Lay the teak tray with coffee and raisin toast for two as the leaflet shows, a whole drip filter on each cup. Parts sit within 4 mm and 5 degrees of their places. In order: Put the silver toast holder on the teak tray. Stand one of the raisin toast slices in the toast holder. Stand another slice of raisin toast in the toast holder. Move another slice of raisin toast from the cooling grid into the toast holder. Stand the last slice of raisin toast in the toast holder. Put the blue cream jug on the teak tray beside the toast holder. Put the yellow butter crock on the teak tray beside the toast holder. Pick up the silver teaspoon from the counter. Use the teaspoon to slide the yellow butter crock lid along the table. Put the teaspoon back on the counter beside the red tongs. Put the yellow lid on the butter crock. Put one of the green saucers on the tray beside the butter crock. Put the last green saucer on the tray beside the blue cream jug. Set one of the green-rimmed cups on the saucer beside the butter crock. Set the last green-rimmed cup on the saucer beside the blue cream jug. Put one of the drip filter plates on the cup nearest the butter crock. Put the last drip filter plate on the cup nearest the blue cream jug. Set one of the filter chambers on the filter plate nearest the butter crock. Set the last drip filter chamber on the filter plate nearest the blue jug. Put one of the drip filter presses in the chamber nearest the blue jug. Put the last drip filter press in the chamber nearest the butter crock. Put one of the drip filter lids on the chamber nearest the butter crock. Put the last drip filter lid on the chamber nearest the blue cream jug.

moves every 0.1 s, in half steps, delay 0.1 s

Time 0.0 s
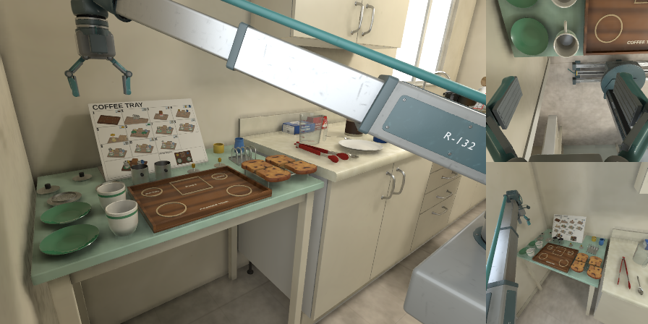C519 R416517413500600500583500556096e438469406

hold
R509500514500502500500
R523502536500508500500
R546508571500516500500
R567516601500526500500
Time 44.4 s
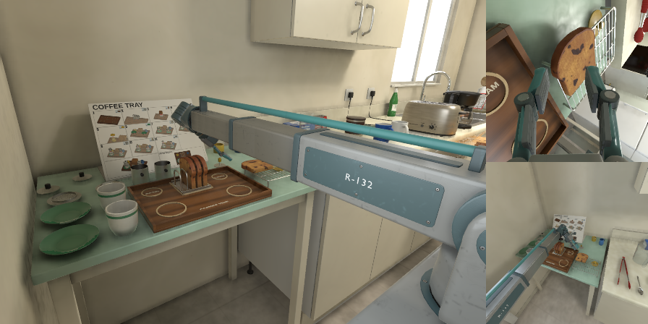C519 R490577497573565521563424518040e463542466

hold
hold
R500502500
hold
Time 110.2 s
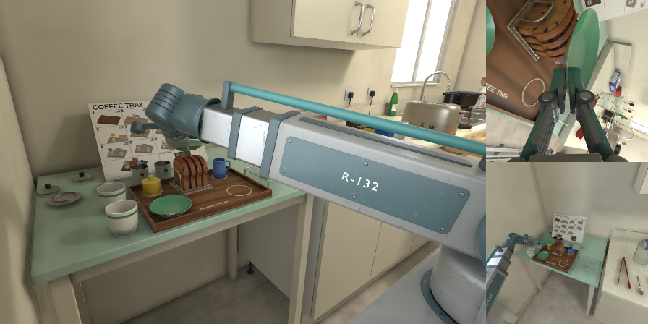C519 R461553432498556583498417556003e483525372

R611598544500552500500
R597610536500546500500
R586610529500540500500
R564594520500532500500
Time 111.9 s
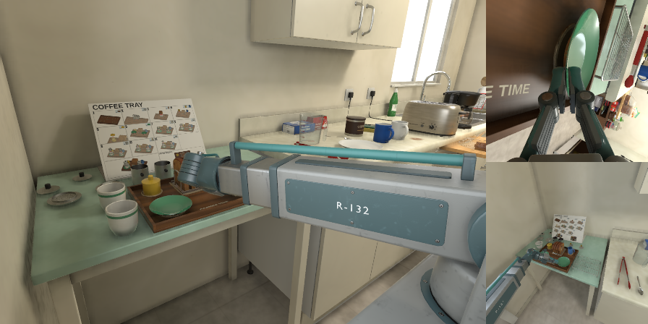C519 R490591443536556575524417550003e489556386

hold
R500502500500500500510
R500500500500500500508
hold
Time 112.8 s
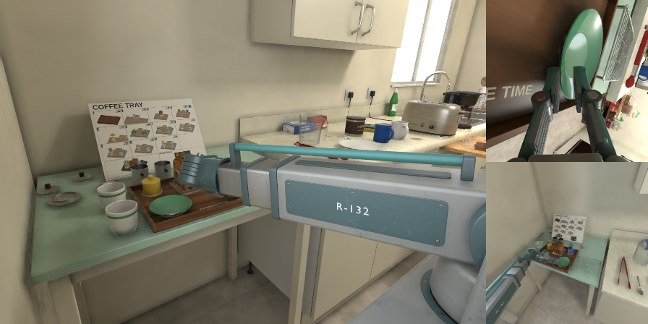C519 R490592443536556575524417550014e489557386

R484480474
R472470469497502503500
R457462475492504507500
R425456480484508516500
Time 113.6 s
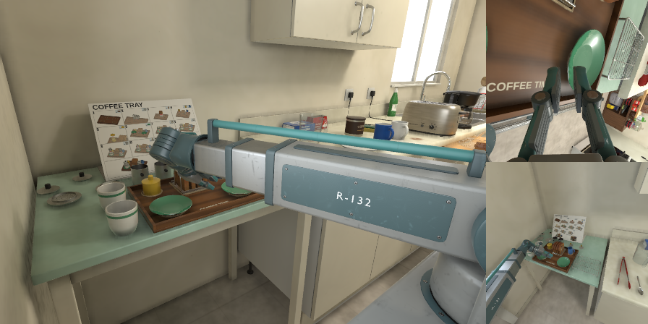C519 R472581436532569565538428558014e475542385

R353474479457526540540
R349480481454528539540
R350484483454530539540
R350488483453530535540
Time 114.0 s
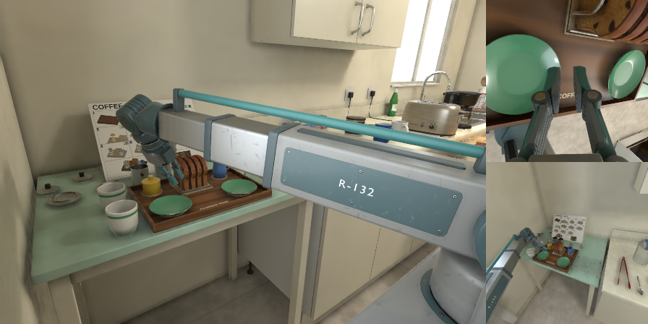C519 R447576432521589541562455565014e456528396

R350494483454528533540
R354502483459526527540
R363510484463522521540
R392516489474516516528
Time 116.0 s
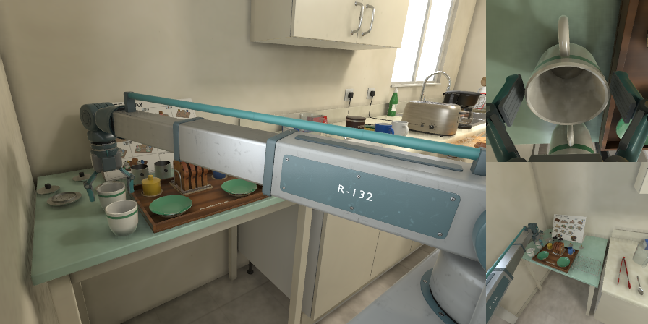C519 R405589428500600500584500555090e425533414

hold
hold
hold
hold
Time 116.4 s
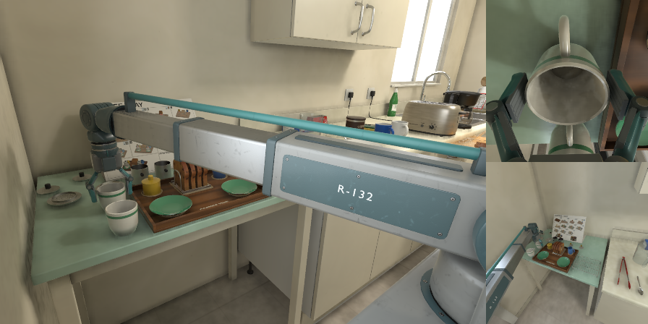C519 R405589428500600500583500555075e425533414

hold
hold
hold
R500480500500504500500
R504456499500510500500
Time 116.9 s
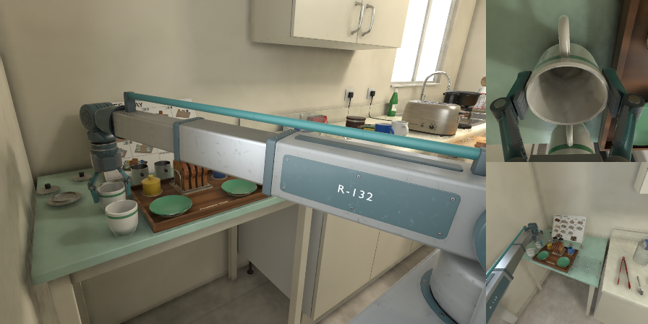C519 R405589428500600500583500555072e425533414

R512422498500528500500
R527400497500550500500
R541394496500568500500
R556402495500578500500
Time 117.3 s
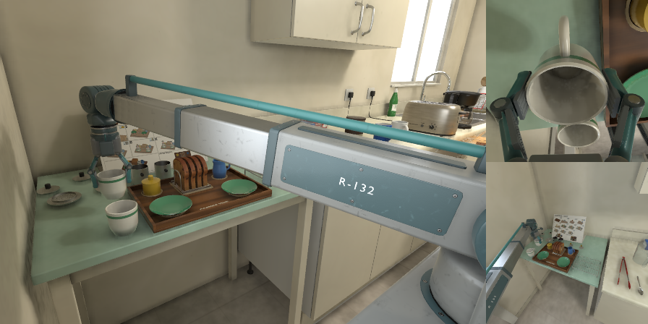C519 R407576427500600500593500538072e427524414

R570422495500582500500
R580444493500584500500
R588470492500584500500
R592488491500584500500
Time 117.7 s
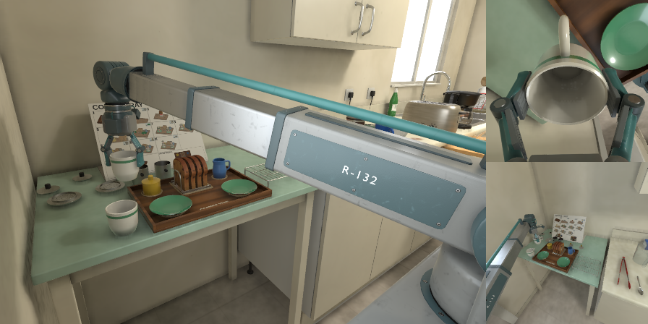C519 R419563426500600500599500489072e438511413

R595510492500582500500
R595528492500582500500
R590552492499580498500
R584568492501576497500
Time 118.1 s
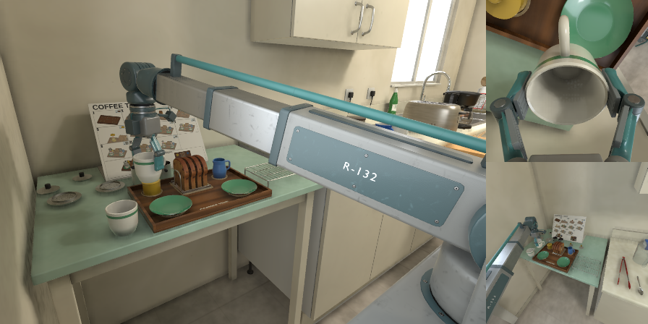C519 R436565425499600500582500443072e454512410

R566570494501560497500
R545558497502542499500
R525536498500524500500
hold
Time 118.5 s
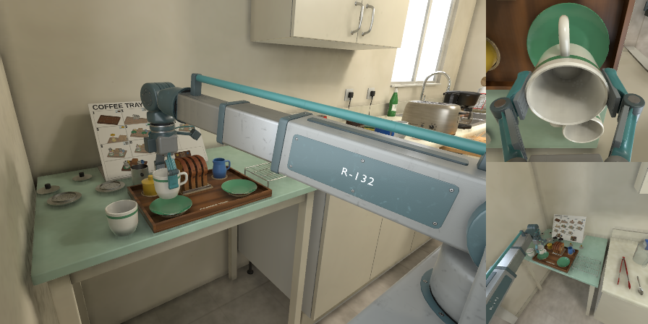C519 R447576424500600500558500418072e465522408

hold
hold
R501512502500492500500
R501524502498486501500
R501534502
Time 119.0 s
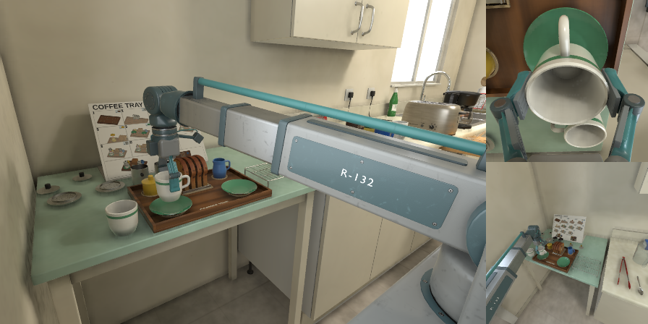C519 R447578424500600500556500417072e467524408

R500536500
R500532500501498502500
R500524500
R500514500
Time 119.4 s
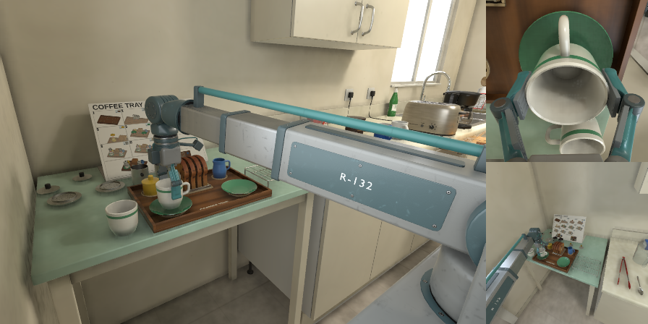C519 R447584424500600499561499420072e467529409

hold
hold
R500500500500506500500
R500500500500510500500
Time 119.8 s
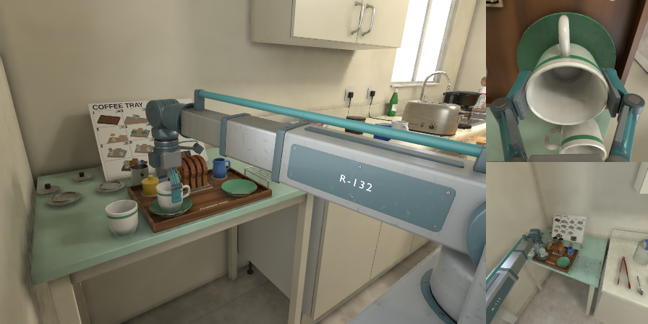C519 R447586424499600500561500421072e467531408

R500502500500510500500
hold
hold
hold
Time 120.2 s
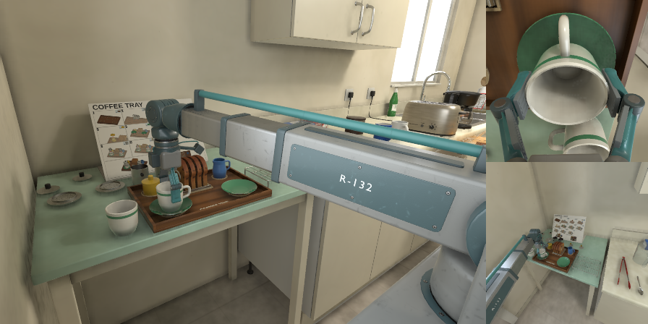C519 R448586424500600500557500418072e467531408

R500500500
hold
hold
hold
R500500500500500500514
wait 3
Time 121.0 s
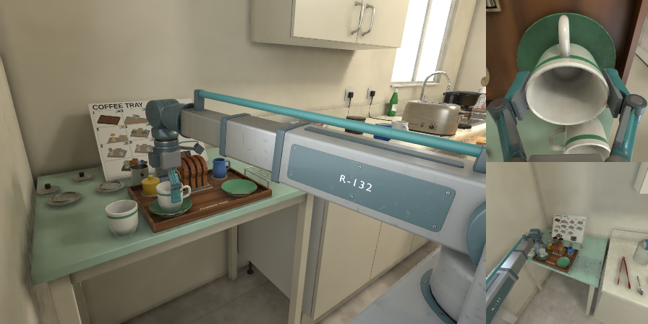C519 R448586424500600500557500418079e467531408

hold
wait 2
R500482500
R500462500
R497448497500498500500
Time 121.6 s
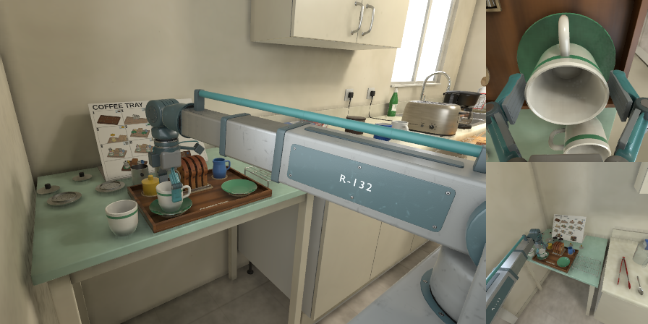C519 R448585424500600500557500418086e467530408

R493450492500492500500
R478460478503474501500
R461470461503454501500
R450482448503436501500
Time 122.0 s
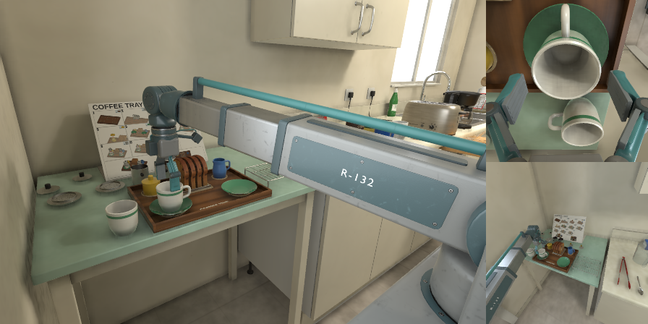C519 R446577423499600500561500421086e466523407

R444492443500424500504
R443502441500418500500
R443506441500416500500
R443510441499418498500
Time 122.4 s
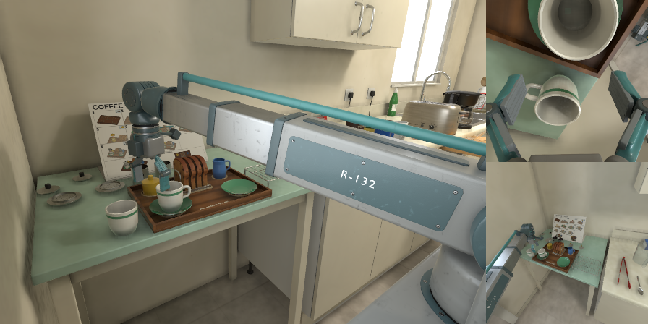C519 R437574413499600500588501453090e458521399

R442510442499422498500
R447510446499434498500
R457508456499450498500
R473506471500470500500
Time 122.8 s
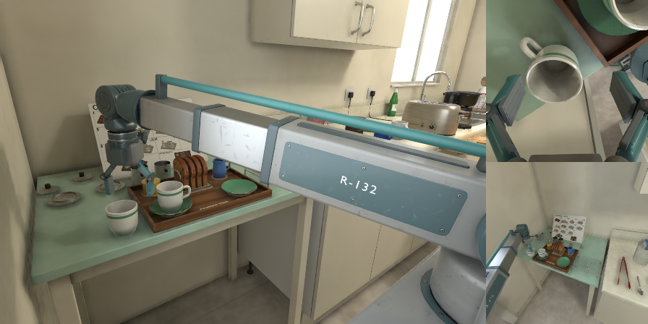C519 R427576403500600500600500498090e449522391

R487502486
hold
R499500498
hold
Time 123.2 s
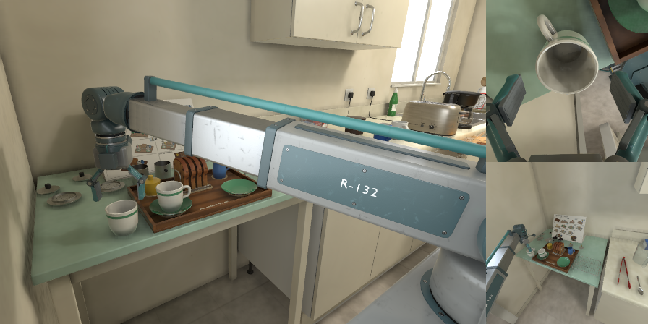C519 R424577400500600500599500512090e445523388

hold
R500518500500498500500
R501536502500496500500
R501552502
R499554503
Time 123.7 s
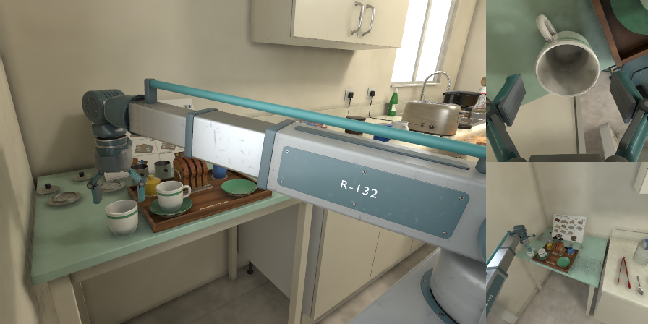C519 R424579400500600500599500513090e445525388

R500546500
R500534500
R500520500
hold
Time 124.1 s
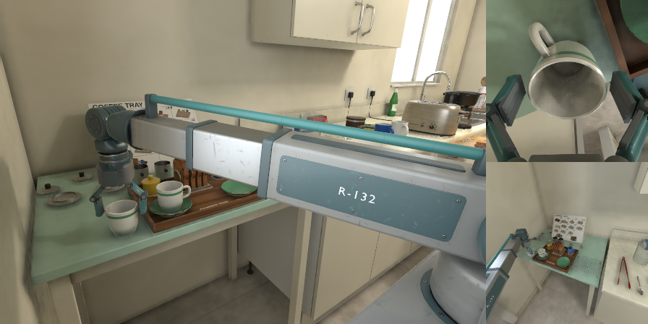C519 R423588400500600500599500513090e446532388

hold
R500500500500500500471
hold
hold
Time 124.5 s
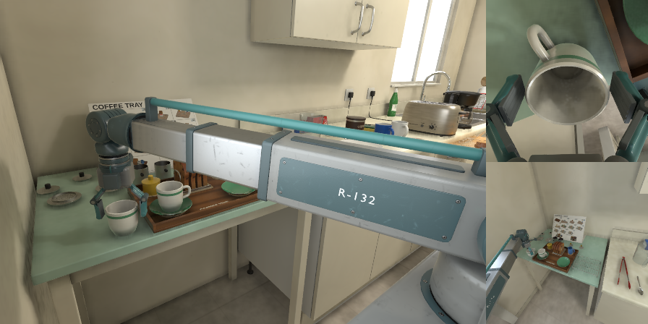C519 R423589400500600500599500513090e446533388

hold
hold
hold
hold
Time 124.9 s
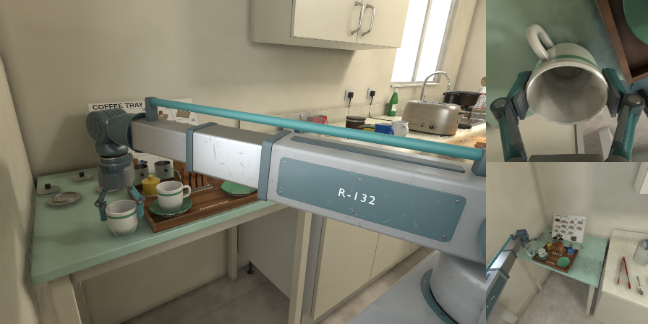C519 R423589400500600500599500513072e445533388

hold
R500482500
R503462501500504500500
R514430510500514500500
R526406520500526500500
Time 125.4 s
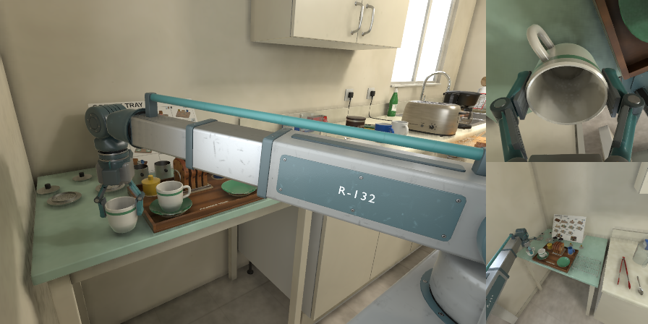C519 R424585400500600500599500512071e446531388

R546388535500540500500
R563386548500550500500
R584404566500558500500
R600426579500566500500
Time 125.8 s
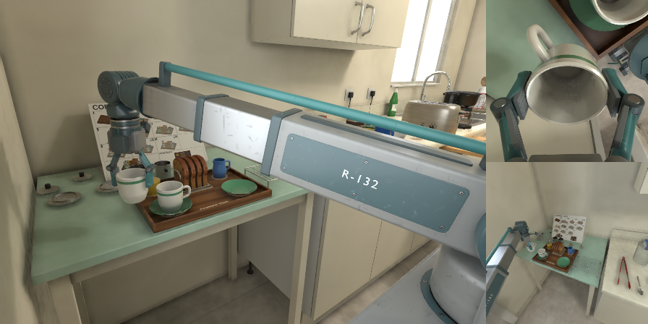C519 R432566406500600500599500488071e452516392

R611456588499570498500
R617478593499574498500
R620500594499576498500
R620514594502578499500
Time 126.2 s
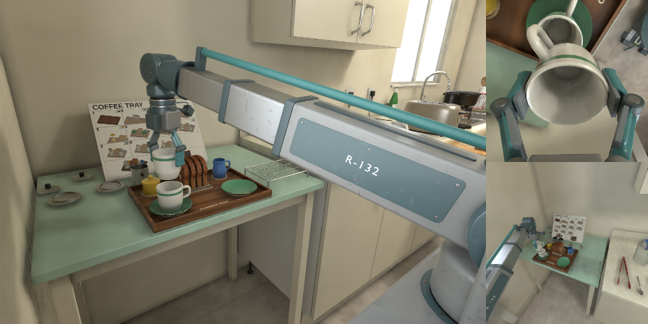C519 R451559422500600499585500448071e468508405

R620526594502576499500
R619536592502574499500
R616544591502570499500
R614552589500566500500
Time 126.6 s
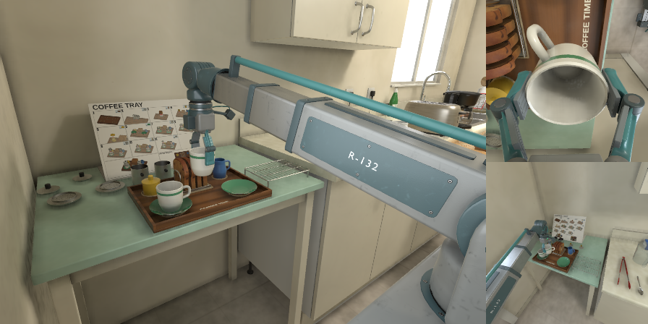C519 R472564438500600500553500415071e486511418

R608556585500558500500
R602556579501548497500
R581548563501536497500
R558536545502524499500
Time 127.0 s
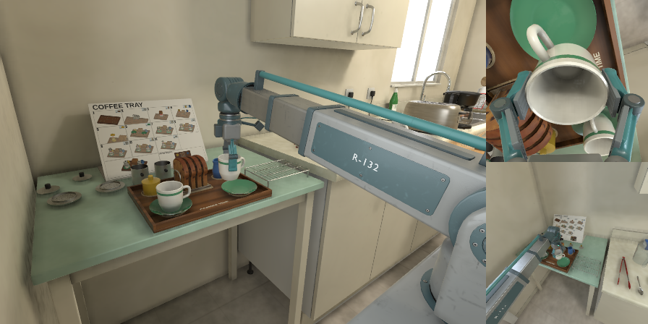C519 R491573452500600499521499402071e503519431

R532522525
hold
hold
hold
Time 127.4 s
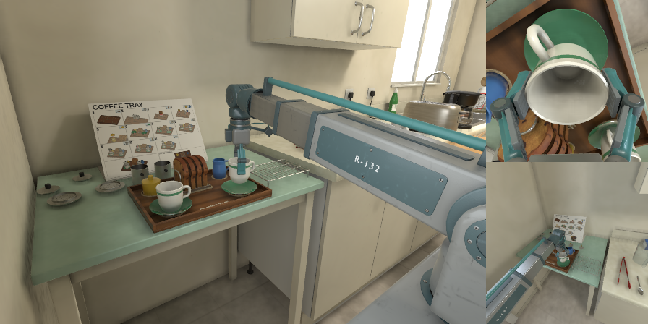C519 R497577457500600500514500401071e509524435

R498518501
R498538501
R498546501
R500538500
R500522500
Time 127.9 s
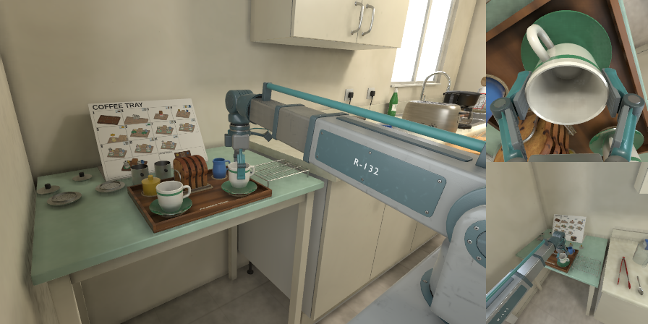C519 R496583457500600500514500401071e509528435

hold
hold
hold
R499500498499500498514
hold
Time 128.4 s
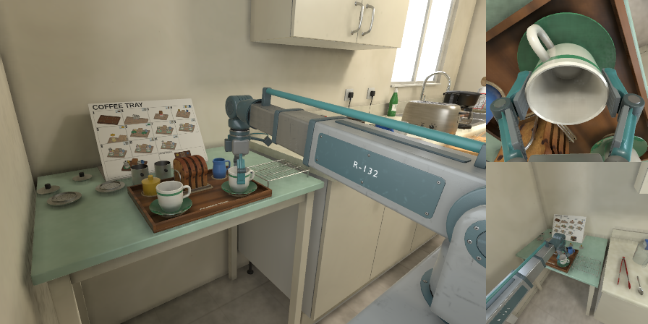C519 R496585457500600500514500401071e509531435

hold
hold
hold
hold
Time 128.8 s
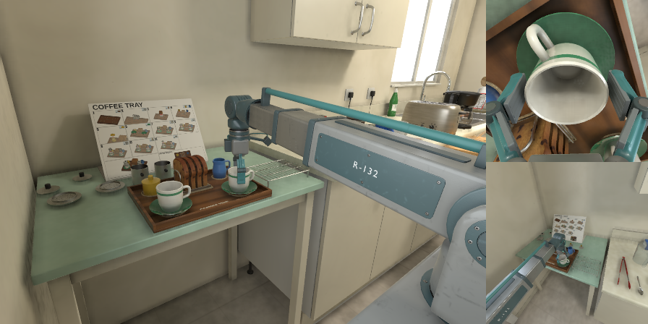C519 R496585457501600500514500401085e509531435

R500496500
R500476500
R500454500
R494442500
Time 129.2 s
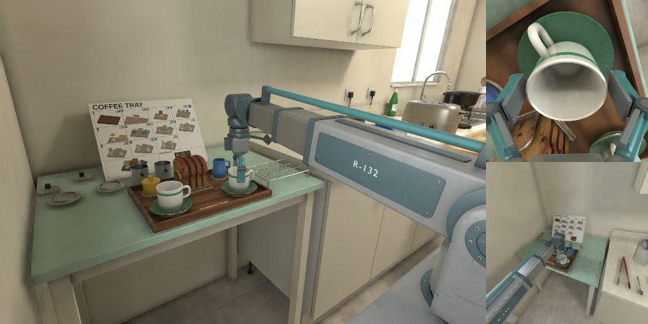C519 R496583457501600500514500401086e509530435

R482442502
R448438503
R413432507
R378438509500498500500
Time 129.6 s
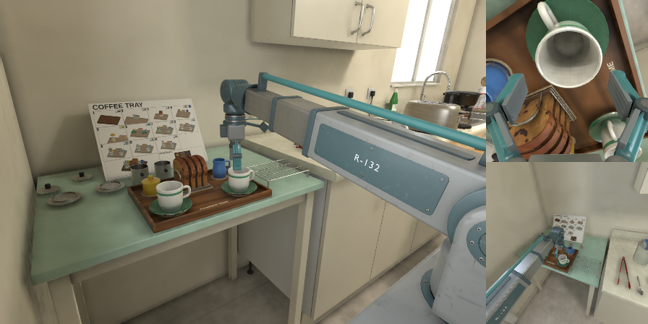C519 R491573457501600500514500401086e506521436

R357454510500494500500
R345474510500482500500
R340488509500468500500
R338498510499454503500
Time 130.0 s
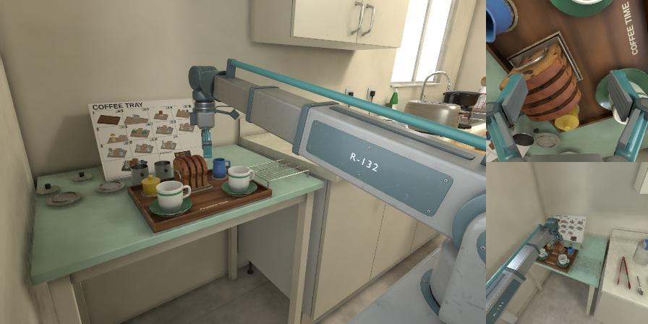C519 R467565459501600500520500402086e485513439

R340506509499442503496
R340514509499434503500
R340520509500428500500
R340526509500424500500
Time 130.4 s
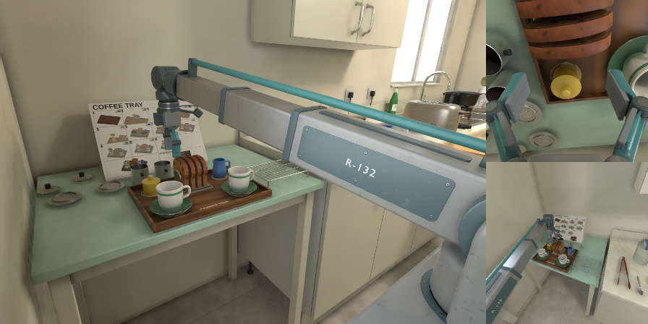C519 R439566461501600500553499415082e459513443

R342532509500422500500
R345540510501424502500
R346546509499428503500
R355558508499436503500
